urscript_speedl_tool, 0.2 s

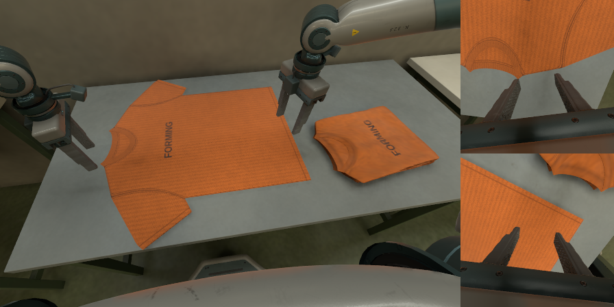R 179 445 430, 0 100 0, 44 0 -90, 72. L -398 465 316, 0 100 0, 44 0 -90, 72. Base. Head -8 55. Camera 1394, 0 82 57, 100 0 0

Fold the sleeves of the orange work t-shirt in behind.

speedl(in_tool([0.061, 0.060, 0.154, 0.00, 0.00, 0.59]), a=5) # right
rq_move(116) # right
speedl(in_tool([0.044, 0.010, 0.137, 0.00, -0.01, 0.61]), a=5) # left
rq_move(117) # left
set_base([0.000, 0.000, 0.00])
set_head([0.00, 0.00])
